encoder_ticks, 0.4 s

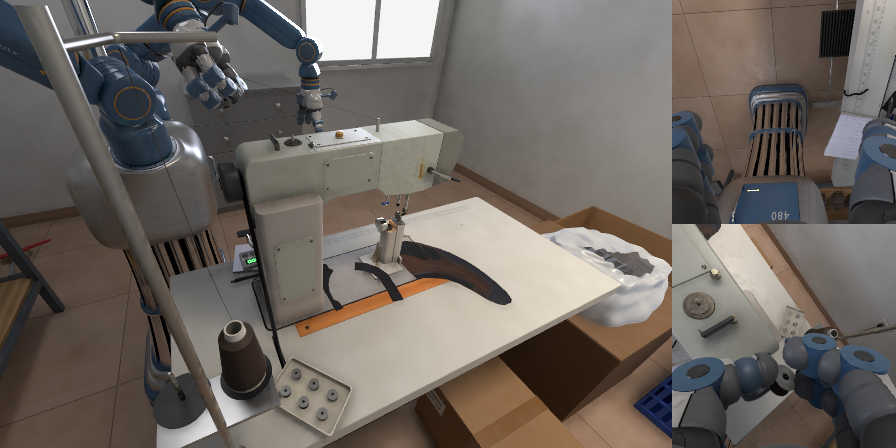R joints -26 -45 -32 138 99 -71 -40, 227 -470 522, 33 -55 -76, -62 -74 27, 6, tips 0 -16 106, 15 9 106, -16 18 110. L joints -32 58 -9 74 -12 58 124, 523 -69 326, 0 0 -100, 0 -100 0, 115, tips 0 72 116, 15 -71 117, -15 -71 117. Torso joints 311. Camera 164 -1032 641, 35 74 -57, 91 -42 2
1751,1534,1689,3620,3179,1237,1595,6,0,-16,106,15,9,106,-16,18,110,1680,2704,1940,2895,1916,2709,3454,115,0,72,116,15,-71,117,-15,-71,117,311

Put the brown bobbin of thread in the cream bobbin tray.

1785,1428,1554,3597,3094,1286,1459,0,0,-13,104,15,8,106,-13,11,105,1680,2705,1940,2894,1916,2707,3455,115,0,72,116,15,-71,117,-15,-71,117,312
